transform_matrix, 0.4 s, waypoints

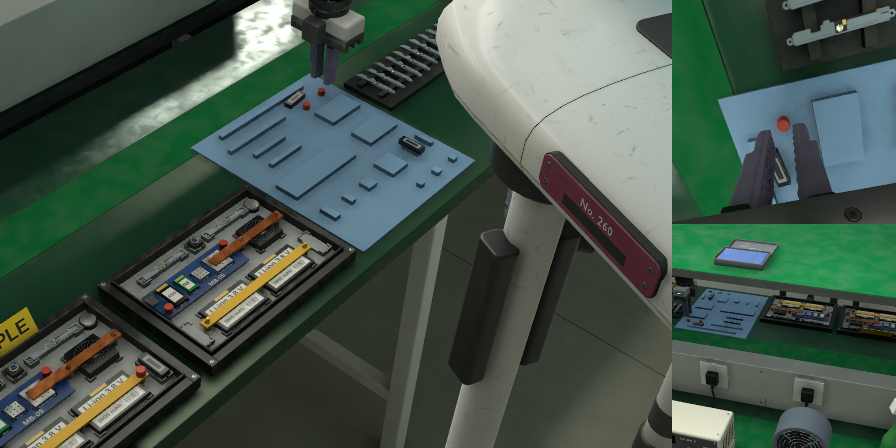R 879 -48 43, 1 0 -100, -91 -42 -1, 16. Base. Camera -419 656 1040, 64 -38 -67, -44 -89 7
matrix: 0.415 -0.910 0.007 0.879 -0.910 -0.415 0.002 -0.048 0.002 -0.008 -1.000 0.043; gripper: 0.016
base: 0.000 0.000 0.000

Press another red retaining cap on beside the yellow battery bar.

matrix: 0.416 -0.910 0.008 0.879 -0.910 -0.416 0.005 -0.048 -0.002 -0.009 -1.000 0.017; gripper: 0.021
